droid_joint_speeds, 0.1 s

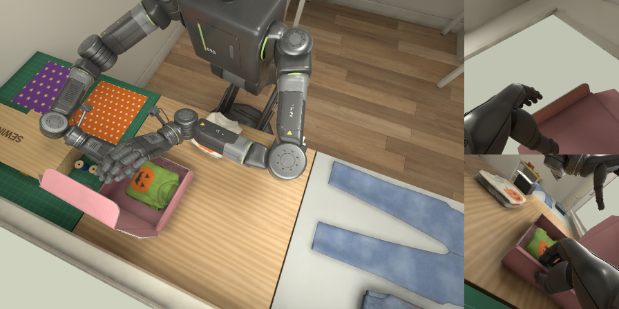R joints 74 34 -63 63 115 -78 -81, 565 -139 55, 1 23 -97, -18 96 22, 6, tips 16 39 123, 21 60 125, 4 60 125, -13 59 122, -28 59 109. L joints 84 30 -90 115 -33 -80 95, 596 31 281, 95 -10 -30, -30 3 -95, 88, tips 15 5 125, 21 -99 126, 4 -98 126, -13 -99 122, -27 -96 106. Torso joints 206. Base. Camera 565 353 779, -30 -21 -93, -54 84 -1

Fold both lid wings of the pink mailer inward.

[0.00, 0.00, 0.00, -0.01, 0.00, 0.00, 0.00, 1.00, 0.000, 0.000, 0.000, 0.000, 0.000, 0.000, 0.000, 0.000, 0.000, 0.000, 0.000, 0.000, 0.000, 0.000, 0.000, -0.01, 0.00, 0.01, 0.00, 0.00, 0.01, 0.00, 0.07, 0.000, 0.000, 0.000, 0.000, 0.000, 0.000, 0.000, 0.000, 0.000, 0.000, 0.000, 0.000, 0.000, 0.000, 0.000, 0.001, 0.000, 0.000, 0.00]
